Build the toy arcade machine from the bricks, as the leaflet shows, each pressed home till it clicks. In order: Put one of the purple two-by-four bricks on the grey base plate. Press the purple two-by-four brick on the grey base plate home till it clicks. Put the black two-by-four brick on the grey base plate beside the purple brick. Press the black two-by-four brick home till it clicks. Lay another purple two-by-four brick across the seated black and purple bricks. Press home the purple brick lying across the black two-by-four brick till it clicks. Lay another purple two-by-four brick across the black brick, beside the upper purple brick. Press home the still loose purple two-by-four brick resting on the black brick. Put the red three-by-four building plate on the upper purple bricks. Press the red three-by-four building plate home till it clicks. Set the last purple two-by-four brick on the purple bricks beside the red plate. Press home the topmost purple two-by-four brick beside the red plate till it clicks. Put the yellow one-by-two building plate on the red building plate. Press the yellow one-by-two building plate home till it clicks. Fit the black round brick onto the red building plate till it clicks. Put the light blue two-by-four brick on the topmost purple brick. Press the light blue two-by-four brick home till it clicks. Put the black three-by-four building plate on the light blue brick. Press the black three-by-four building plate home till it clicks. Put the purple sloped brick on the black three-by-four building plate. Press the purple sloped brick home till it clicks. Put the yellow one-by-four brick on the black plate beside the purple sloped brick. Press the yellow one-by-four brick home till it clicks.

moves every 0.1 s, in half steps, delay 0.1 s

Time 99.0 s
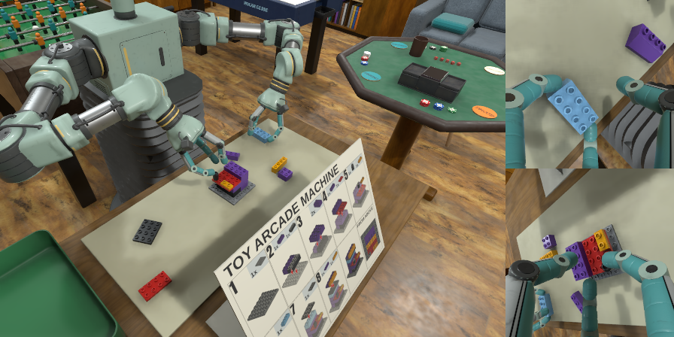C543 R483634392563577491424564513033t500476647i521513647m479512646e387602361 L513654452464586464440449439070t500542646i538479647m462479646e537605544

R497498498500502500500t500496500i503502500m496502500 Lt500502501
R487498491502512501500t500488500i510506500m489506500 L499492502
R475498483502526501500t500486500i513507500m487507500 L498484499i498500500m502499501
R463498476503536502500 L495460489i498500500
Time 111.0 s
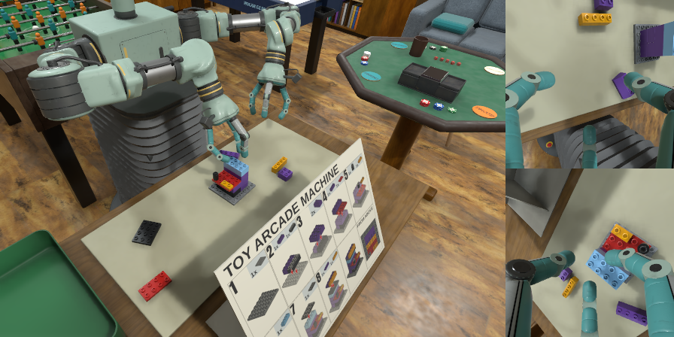C543 R496628396539586467434551555041t500472647i525514647m475514647e416575375 L518634452489586449482448416087t500552647i545474647m456474647e536594550

hold
hold
hold
hold
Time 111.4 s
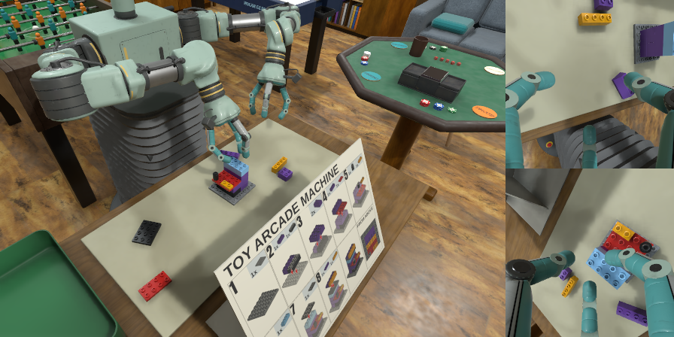C543 R497629396539586467434551555041t500472647i525514647m475514647e417575375 L518634452489585449482448416087t500552647i545474647m456474647e536594550

hold
hold
R497498498 L497496498
R495498497 L495496497
hold
R496498499 L496498499
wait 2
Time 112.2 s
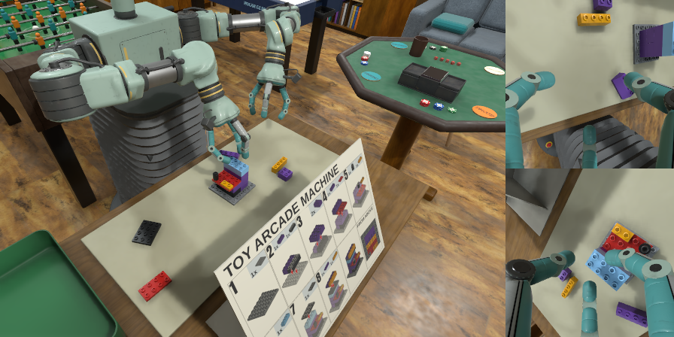C543 R496629396539586467434551555041t500472647i525514647m475514647e416575374 L518634452489586449482448416087t500552647i545474647m456474647e536594550

R479482488500502500500t500492500i506504500m494504500
R461472476500506500500t500488500i509506500m490506500
R440478460501518498500
R430498454501530498500
R426512449500540500500
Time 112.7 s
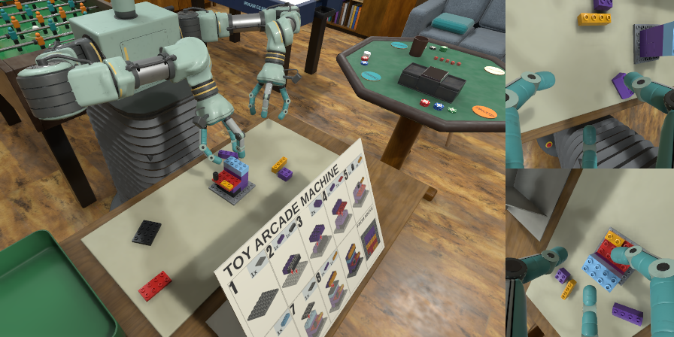C543 R490626391537586465437551559061t500461647i533519647m467519647e409573371 L518634452489585449482448416087t500552647i545474647m456474647e536594550

R426516449500544500500
R426518449500544500500
R423518449500544500500
R423518449500544500500
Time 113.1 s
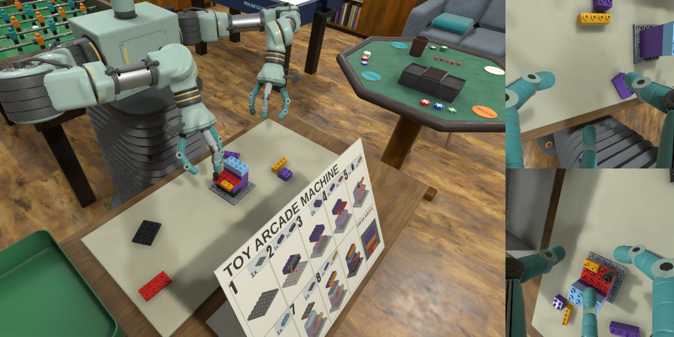C543 R477629381527586457455551573063t500460647i534520647m465520647e401574368 L518634452489585449482448416087t500552647i545474647m456474647e536594550

R425518450500544500500
R426518449500544500500
R426518449499544502500
R424518448499544502500
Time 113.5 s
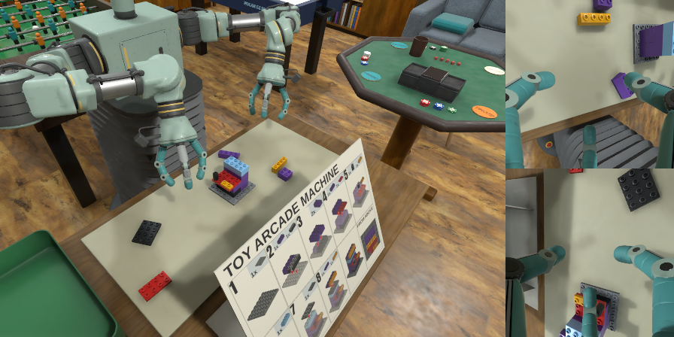C543 R464633372515586451476551582063t500460647i534520647m465520647e393575366 L517634452489586449482448416087t500552647i545474647m456474647e536594550

R426516449500544500500
R424518448500546500500
R426516449500544500500
R428518450500542500500
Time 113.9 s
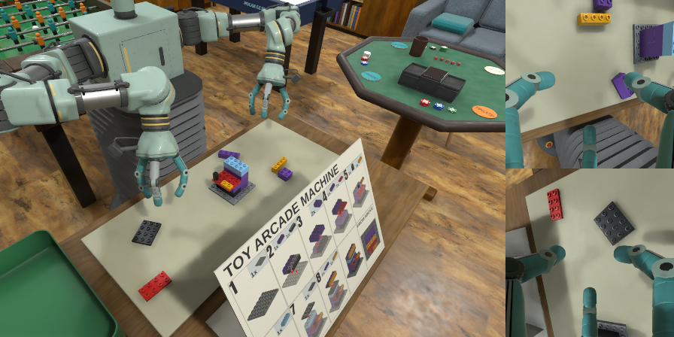C543 R452636364503586449496551586063t500460647i534520647m465520647e387577364 L517634452489586449482448416087t500552647i545474647m456474647e536594550

R434520454500538500500
R447524465500526500500
R462526477
R481520490
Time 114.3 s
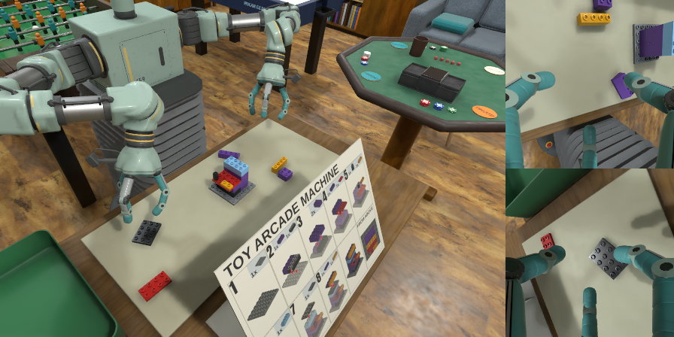C543 R439640355491586450517551584063t500460647i534520647m465520647e378581363 L517634452489586449482448416087t500552647i545474647m456474647e536594550

hold
hold
hold
hold
hold
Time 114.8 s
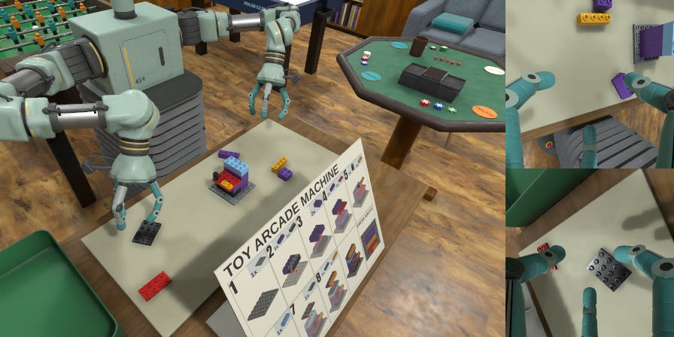C543 R438643354490586450517551584063t500460647i534520647m465520647e377582362 L517634452489586449482448416087t500552647i545474647m456474647e536594550

hold
R501496503
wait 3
R510518499500502500500
R519538496
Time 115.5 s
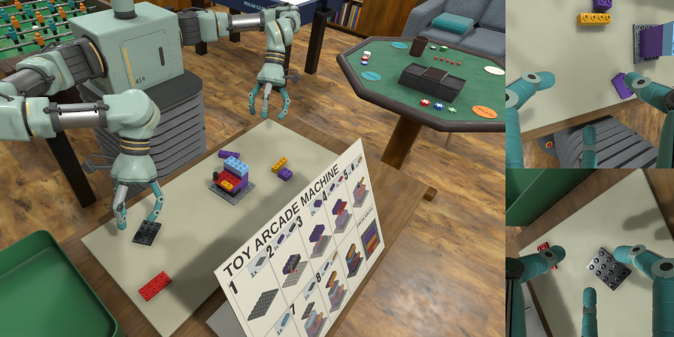C543 R438642354490586450517551584063t500460647i534520647m465520647e377581362 L517634452489586449482448416087t500552647i545474647m456474647e536594550

R522552495499502502500
R517550497
R508540498
R502528501
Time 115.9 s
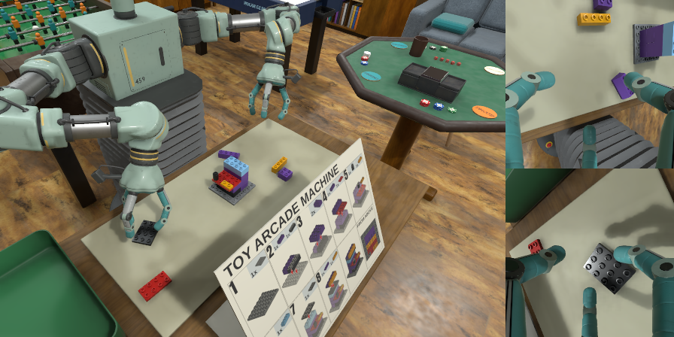C543 R442651353489586450517552584063t500460647i534520647m465520647e383587362 L518634452489586450482448416087t500552647i545474647m456474647e536594550

R499518502
R498510503
R499504502
hold
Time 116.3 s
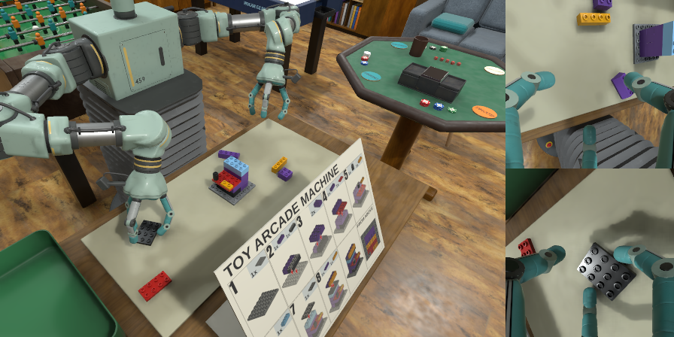C543 R442655353489586450517552584063t500460647i534520647m465520647e383589362 L517634452489586449482448416087t500552647i545474647m456474647e536594550

hold
Rt500509500i492495500m508495500
Rt500503499i497498499m503498499
Rt500505499i493496498m507496498
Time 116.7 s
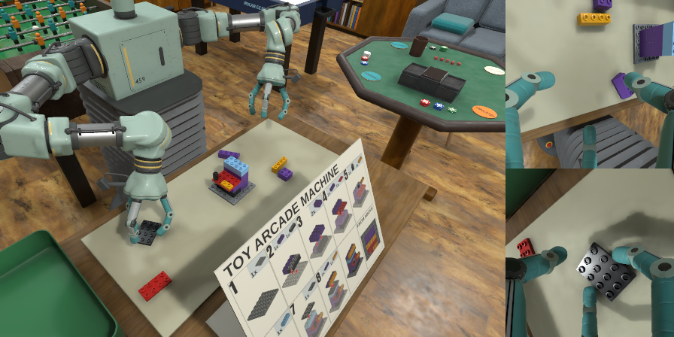C543 R442655353489586450517552584055t500465647i530518647m469518647e383589362 L517634452489586449482448416087t500552647i545474647m456474647e536594550

Rt500504500i497498500m503498500
Ri497498501m504498501
Rt500504501i497498501m503498501
Rt500502499i497498499m503498499
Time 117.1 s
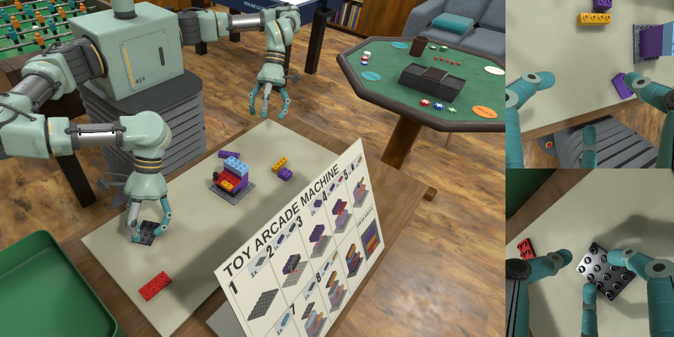C543 R442655353489586450517552584045t500470647i527515647m473515647e383589362 L517634452489586449482448416087t500552647i545474647m456474647e536594550

Rt500504499i493497498m507497498
hold
hold
R499492502
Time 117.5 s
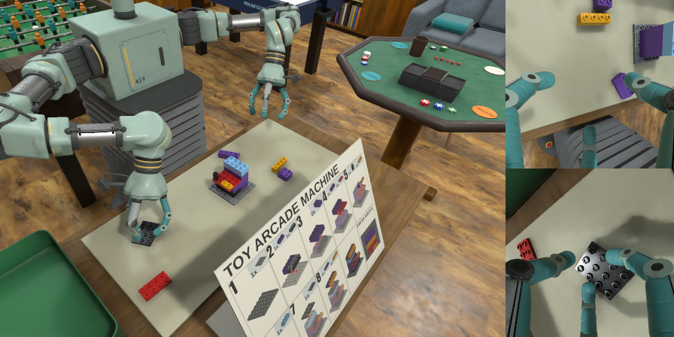C543 R442655353489586450517552584042t500473646i527514647m473513647e383589362 L517634452489586449482448416087t500552647i545474647m456474647e536594550

R501484503t500498501i498501500m503501500
R509460508i497501500
R519440518500496500500
R536438533500482500500i496500499m504500499
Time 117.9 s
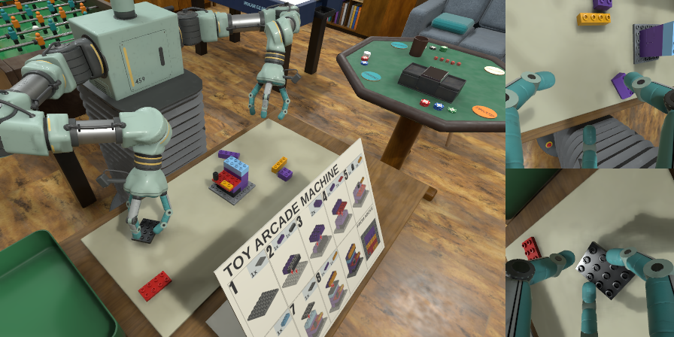C543 R444650354489586450517552584044t500472647i527515647m473515647e384586362 L517634452489586450482448416087t500552647i545474647m456474647e536594550

R551450546500468500500e536464512
R561462552500460500500i495499499m505500499
R566468553500458500500
R566470553500456500500i494499499
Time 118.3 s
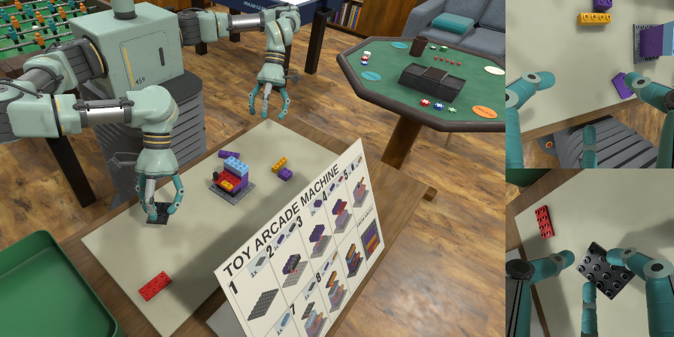C543 R454642362500586448499552586044t500472647i527515647m473515647e390580364 L517634452489586449482448416087t500552647i545474647m456474647e536594550

R565472555500456500500m506499498
R566472556500456500500i493499498
R566470556500456500500m507499498
R566470553501456498500i492498498
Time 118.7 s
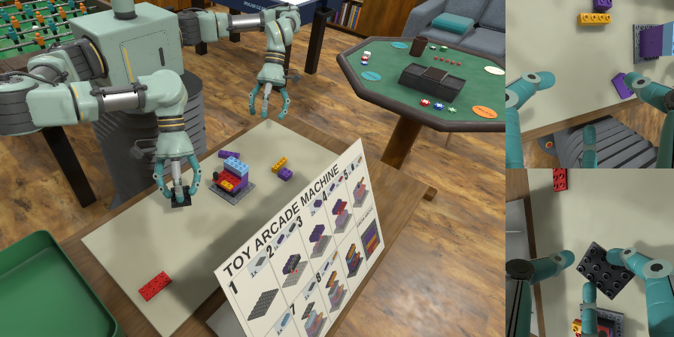C543 R466638372513586450476552582044t500472647i527515647m473515647e398577367 L517634452489586449482448416087t500552647i545474647m456474647e536594550

R566470553501456498500m508498498
R566472553501456498500
R566472553500456500500i491498497m508498497
R566472553500456500500m509498497
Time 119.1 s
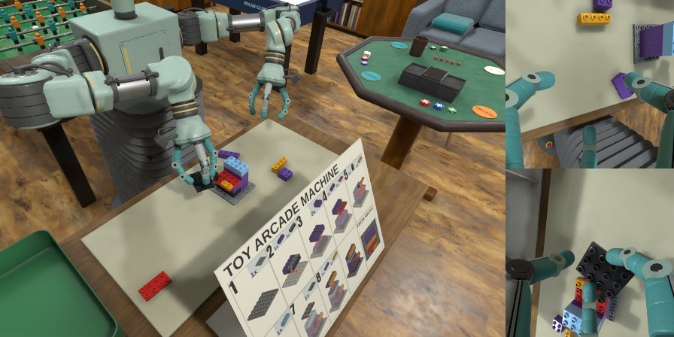C543 R479633382526586456455551573044t500472647i527514647m473515647e404575369 L518634452489586449482448416087t500552647i545474647m456474647e536594550

R566470553500456500500
R564472552500456500500i490499497m510498497
R562474551501460498500
R553484543501470498500i489499497m511498497
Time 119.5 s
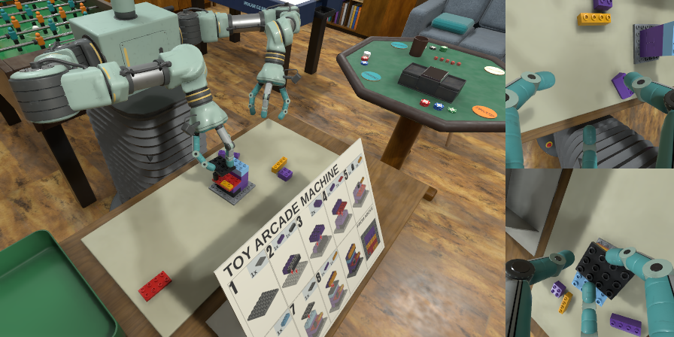C543 R491628391536586464437551559043t500472647i527514647m473514647e411574372 L518634452489586449482448416087t500552647i545474647m456474647e536594550

R542494535i489499496
R524504521
R509508511500498500500i488499496m512498496
hold
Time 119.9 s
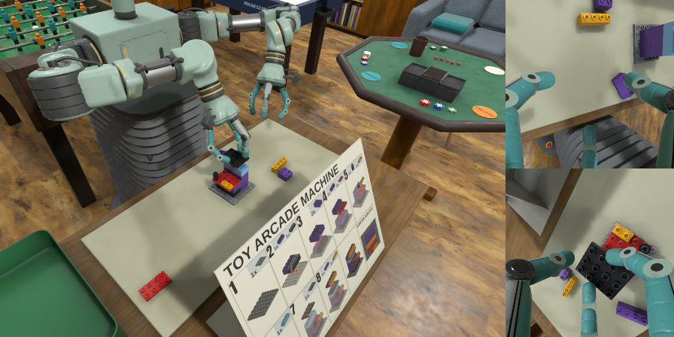C543 R497628396539586467433551554043t500472647i527514647m473514647e416575375 L518634452489586449482448416087t500552647i545474647m456474647e536594550

Ri487499496m513498496
hold
Rm514498496
Ri486499496
Rm515498496
Rm515497495
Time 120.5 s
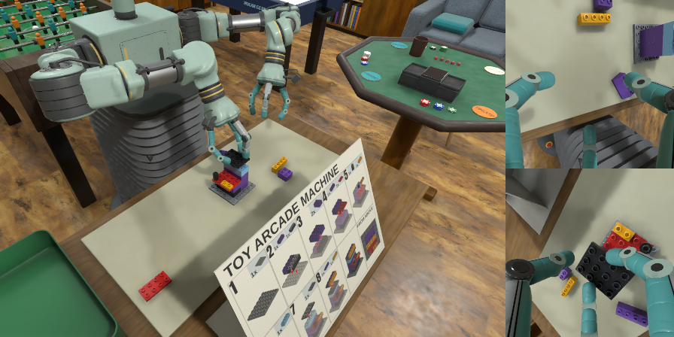C543 R497629396539586467433551554043t500472647i526514647m473515647e416575374 L518634452489585449482448416087t500552647i545474647m456474647e536594550

Ri485498496m516497495
R496498499i485498495
Ri484498495m516497495
Rm517497495
Ri483498495m517497494
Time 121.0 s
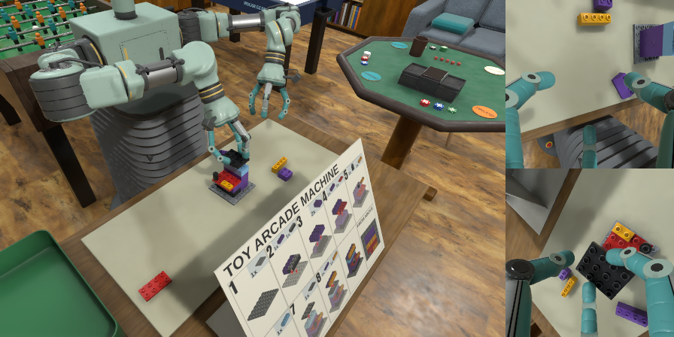C543 R496629396539586467433551554043t500472647i527515647m473514647e416575374 L518634452489586449482448416087t500552647i545474647m456474647e536594550

hold
Ri483498494m518497494
R497504498i482497494
R497514498503500502500
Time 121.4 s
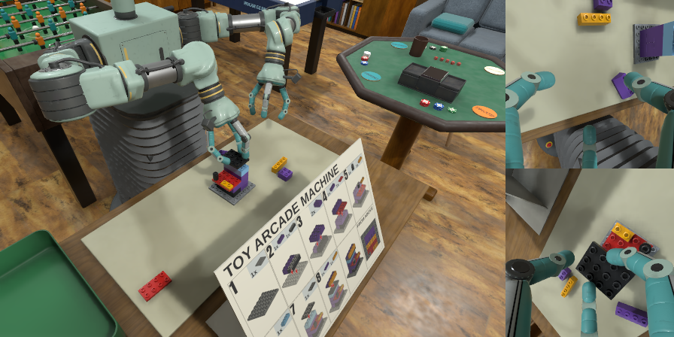C543 R497629396539586467433551554043t500472647i527515647m474514647e416575374 L518634452489585449482448416087t500552647i545474647m456474647e536594550

R497520498i481497493m519498493
R498518499503500502500
R497514501i480497493
R497508501
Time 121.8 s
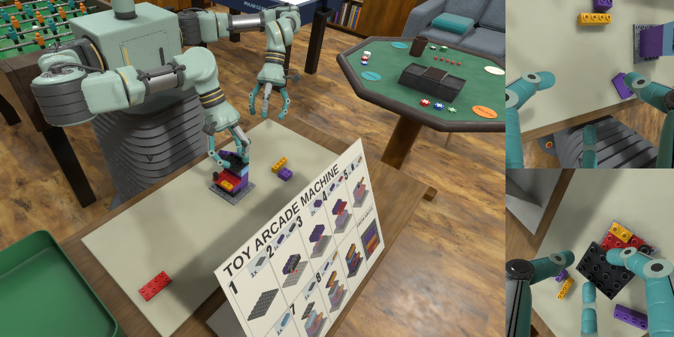C543 R496633395538587469432549555043t500472647i527515647m474514647e416578374 L518634452489586449482448416087t500552647i545474647m456474647e536594550

R497504501m520497493
Ri479497492
Ri478497492m520498492
Rm521498492
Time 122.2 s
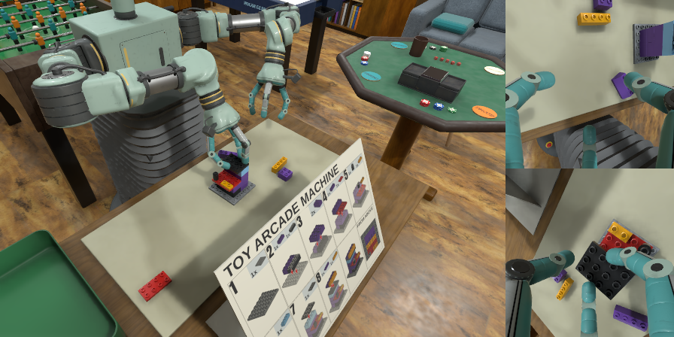C543 R496633396538587469432549555043t500472647i527514647m474514647e416578374 L517634452489585449482448416087t500552647i545474647m456474647e536594550

R497502501
Ri477497491
Rm522498492
R498502503i476497491
Rm522499492
Ri475497491m523499492
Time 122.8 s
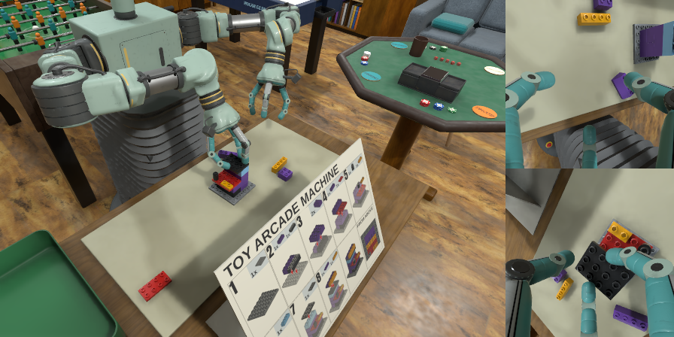C543 R496633396538587469432549555043t500472647i527514647m474514647e417578374 L518634452489586449482448416087t500552647i545474647m456474647e536594550

hold
Ri474497490
Rm524499492
hold
Rt500491500i481502492m516504493
R500498500i482503492m515505494
R500496500i483504492m514506494
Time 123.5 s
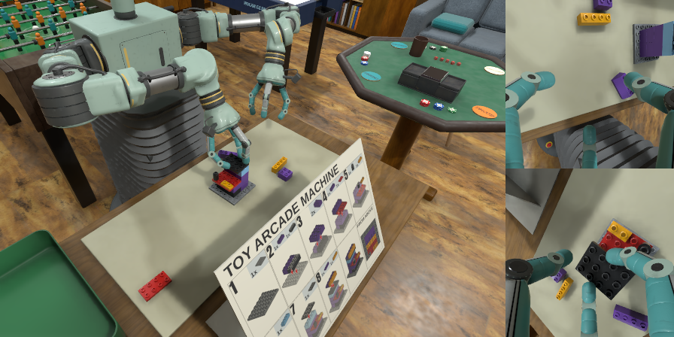C543 R497633396538587469432549555049t500465647i527516646m473516646e417578374 L518634452489586449482448416087t500552647i545474647m456474647e536594550

Ri484503493m514505495
Ri485502494m513503495
Ri486500495m512502496
Ri487500496m512502497
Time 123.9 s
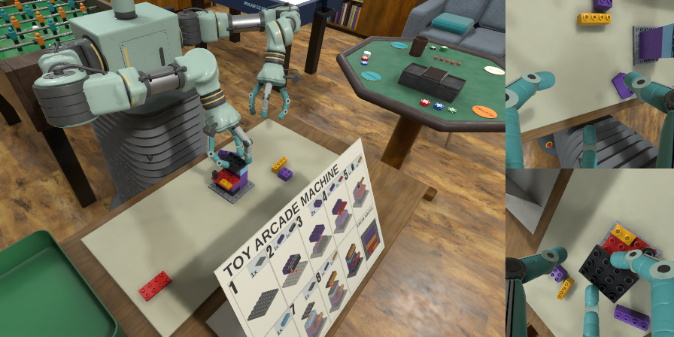C543 R497633396538587469432549555054t500463647i526521645m472520645e417578374 L518634452489586449482448416087t500552647i545474647m456474647e536594550

Ri488500496m511501497
Ri489499497m510501498
Ri490499497
Ri491499498m509500498
Ri492499498m508500499
Ri493499499m507500499
Ri494499499m506500499
Ri495499500m505500500
Ri496498500m504500500
Ri497498500m503499500
Ri498498500
Ri499498500m501500500
Ri501498500
Ri502499500m499500500
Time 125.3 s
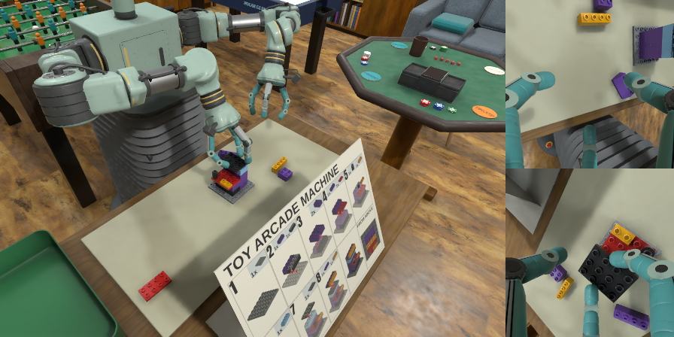C543 R497633396538587469432549555053t500463647i527518646m472519646e417578374 L518634452489585449482448416087t500552647i545474647m456474647e536594550

Ri503499500
Ri504501501m498500501
Ri504501501m497500501
hold
Rm497500500
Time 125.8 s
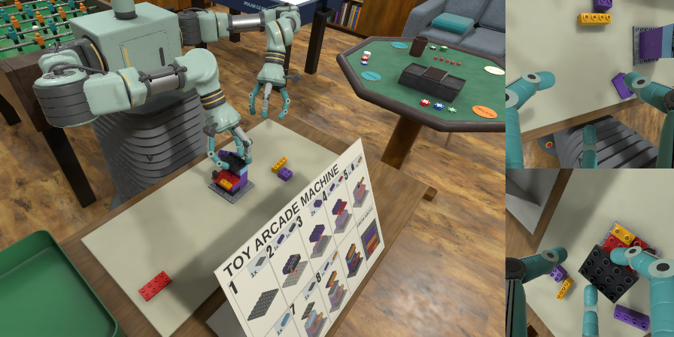C543 R497633396538587469432549555056t500463647i531518647m470518647e417578374 L518634452489586449482448416087t500552647i545474647m456474647e536594550

hold
hold
R498476499507498507500
R502456501517498514500
R517454511527498520500
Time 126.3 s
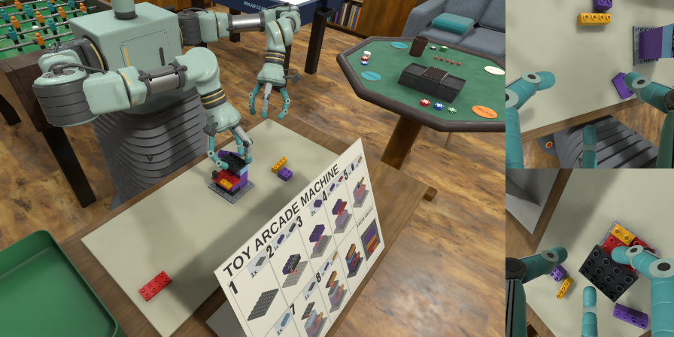C543 R497630396535590473430544556058t500463647i532518647m468518647e417576374 L518634452489586449482448416087t500552647i545474647m456474647e536594550

R531468523533500527500t500496500i504502500m497502500
R543488533536498529500t500489500i510506500m491506500
R546500535536498529500
R538516530532498524500t500494500
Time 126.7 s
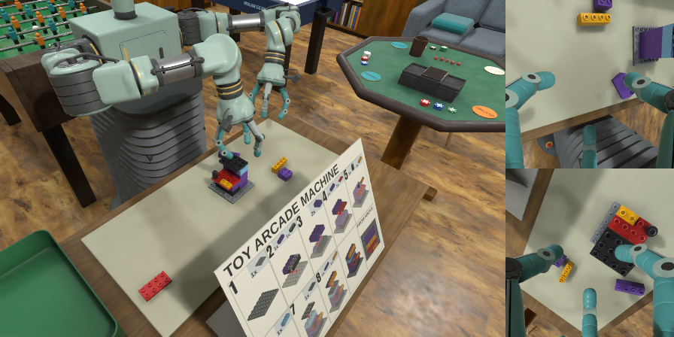C543 R503627401519598492424519563075t500454647i539523647m461523647e426575381 L518634452489586449482448416087t500552647i545474647m456474647e536594550

R524526518524500518500
R509530508515500510500
R502528504507500504500
R502530501
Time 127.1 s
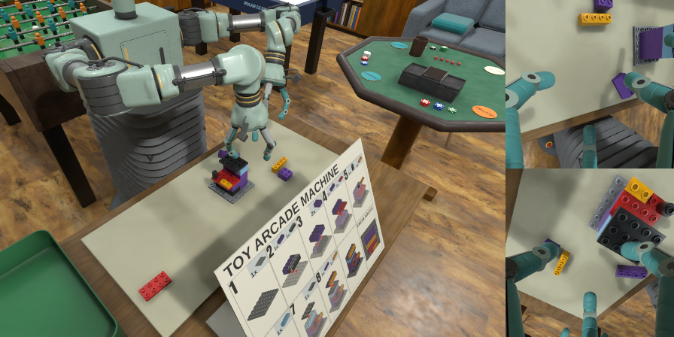C543 R506632404510599504423505564080t500452647i542524647m459524647e432579384 L518634452489586449482448416087t500552647i545474647m456474647e536594550

R503534502
R506540502
R508548503
R509544501i498500502
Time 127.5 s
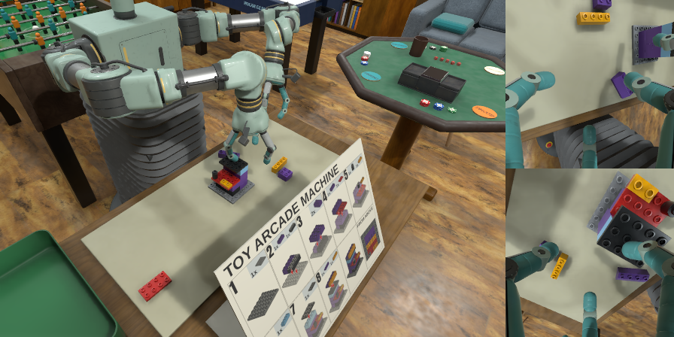C543 R507635404509600503423505564081t500452647i544525644m459524647e434580385 L517634452489585449482448417087t500552647i545474647m456474647e536594550

hold
Ri496499505
hold
R503536499i495498506
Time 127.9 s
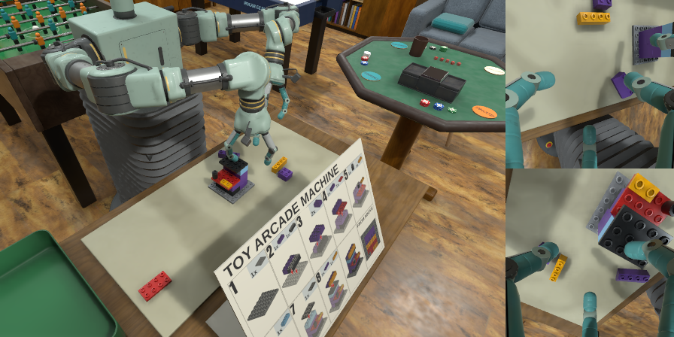C543 R507635404506600502423503564082t500452647i545525643m459524647e436580387 L517634452489585449482448416087t500552647i545474647m456474647e536594550

R501534498i494498506
R497520498i493498507
R495506497i493498506
R493492496i493498505
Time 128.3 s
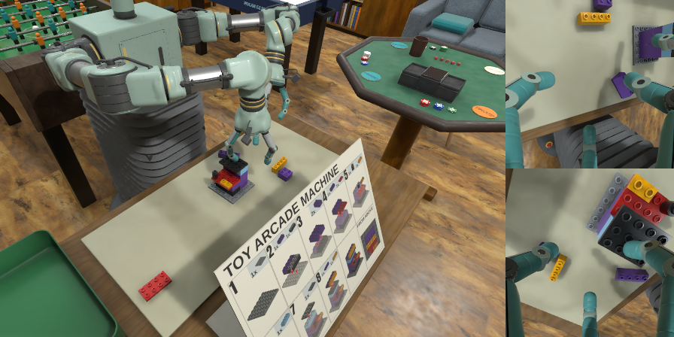C543 R507634404506600502423503564081t500452647i543524647m459524647e435579387 L517634452489585449482448416087t500552647i545474647m456474647e536594550

R489478495i493499504 L496498495
R476458489502500489500i494498502 L478500478
R459438482498498489500i496498500 L455502456
R428440467491496484500i502500497 L434506437
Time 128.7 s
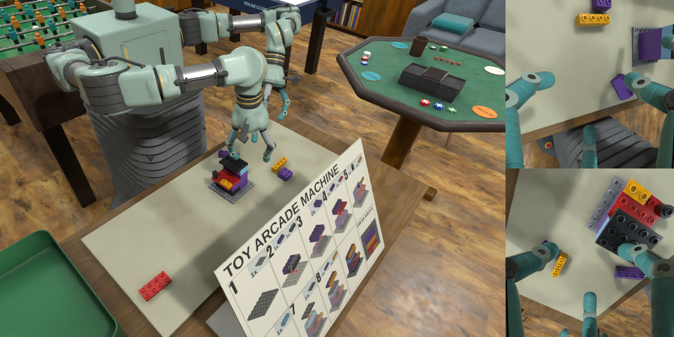C543 R504629402510599502423506563077t500452647i537523650m459524647e430576383 L515635448488585449482448416087t500552647i545474647m456474647e537594546

R404456453484494480500i504501497 L424510423501500498500
R386474444479492477500t500496500i508503497m497502500 L423512418
R383480442478492476500 L423512418
R382482443478492476500m497501500 L427512423
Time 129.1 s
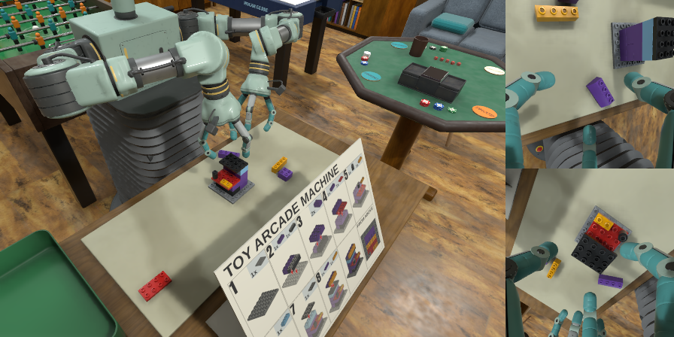C543 R487623393523597492422523559084t500449647i543525647m457525647e408573371 L502637434489586450482449416087t500552647i545474647m456474647e537594527

R383480444477492477500 L433514431
R382480446477492477500 L451518451
R385480445477490477500 L469522470
R387482447477490477500 L486518488
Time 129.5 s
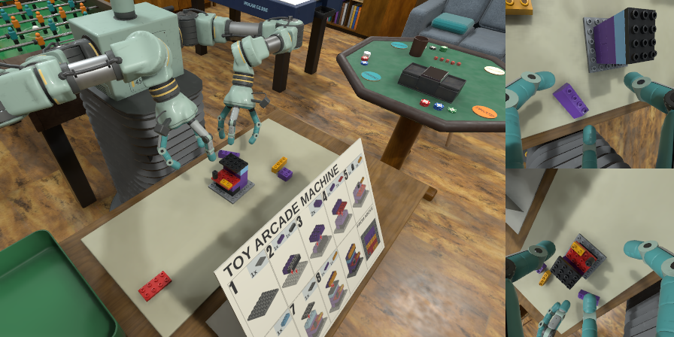C543 R467620382538590481425543550087t500448647i545525647m456525647e382575364 L493640424489586450482449416087t500552647i545474647m456474647e535595514

R394484449478492478500
R414486460482494483500
R438488471488496490500
R465492484492498494500
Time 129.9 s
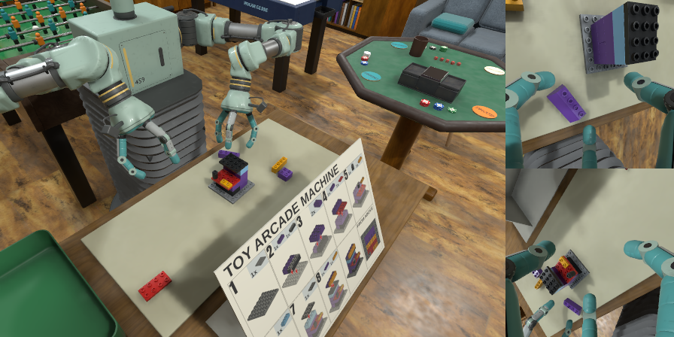C543 R451617373549583473428556541087t500448647i545525646m456525647e359581364 L492641423489586450482449416087t500552647i545474647m456474647e535596513

hold
hold
R501498503500500500500
hold
hold
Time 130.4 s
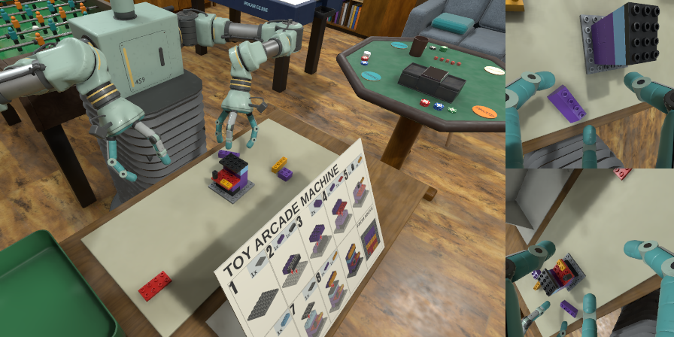C543 R450617372550582472429558540087t500448647i545525646m456525647e356582364 L492642423489586450482449416087t500552647i545474647m456474647e535596513

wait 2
R502498504 L501496503
L502496504
hold
R499496504
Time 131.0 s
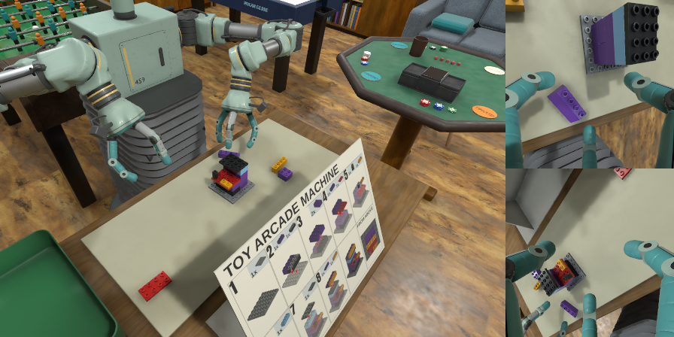C543 R450617372550582472429558540087t500448647i545525646m456525647e356582364 L493641424489586450482449416087t500552647i545474647m456474647e535596513

R499496504
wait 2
L487518506
L476538508
L472552510
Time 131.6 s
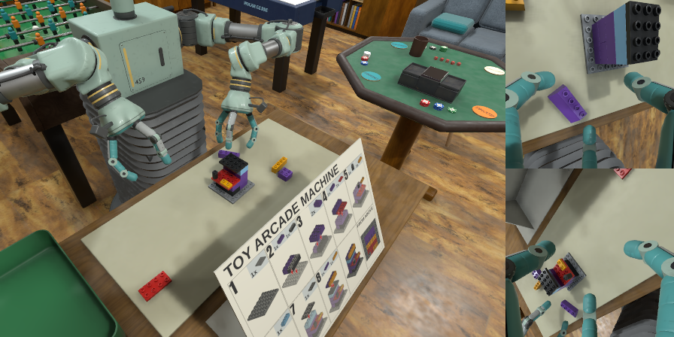C543 R450617373550582472429558540087t500448647i545525646m456525647e356581364 L491644424489586450482449416087t500552647i545474647m456474647e535598513

L480550508498500499500t500496500i497502500m503502500
L489540505t500495500i496502500m504503500
L495530504t500495500i496502500
L498518503t500495500i496502500m504503500
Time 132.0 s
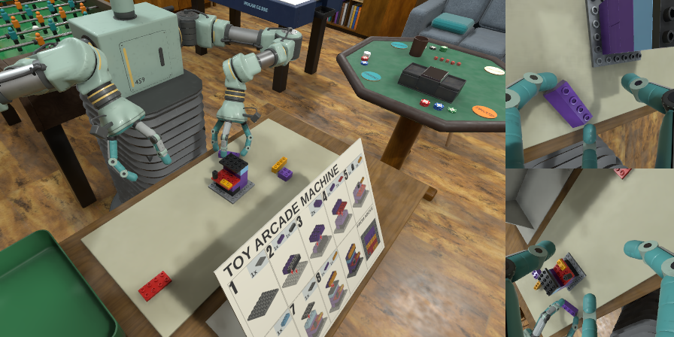C543 R450617373550582472429558540087t500448647i545525646m456525647e356581364 L489652425490586449482448416079t500547647i542476647m459476647e535603512

L498512503i496502500m504502500
Lt500496499i495503499m505503499
Lt500499500i498501500m502501500
Lm501500500
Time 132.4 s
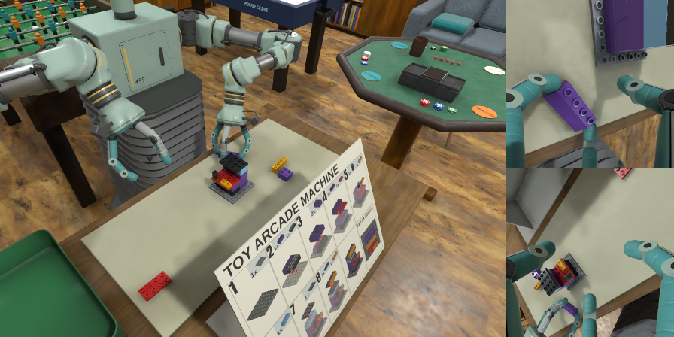C543 R450617373550582472429558540087t500448647i545525646m456525647e356581364 L488654425489586450482448416071t500543646i539478647m462478646e535604512

Li498500500
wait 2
L501492503i497500500
L501482503m502500500
L501452503500504500500
L501418498500512500500
L502392482498524499500
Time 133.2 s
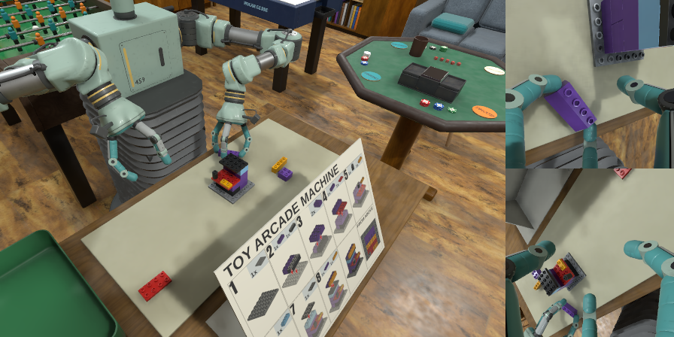C543 R450617373550582472429558540087t500448647i545525646m456525647e356581364 L489650425489586450481449416072t500543647i538478647m461478647e535600512

L505384463498534499500i497501500m503500500
L509396432497540501500
L512414405499542502500
L513430389499542502500i497501499
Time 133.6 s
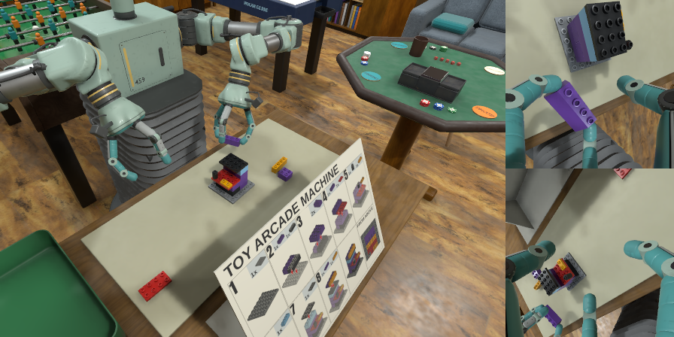C543 R450617373550582472429558540087t500448647i545525646m456525647e356581364 L490631417479585452464448422072t500543647i538478647m461478647e533590505

L513442389498542499500
L511472414497532498500m504500499
L509504443497522498500i497501499
L505522474
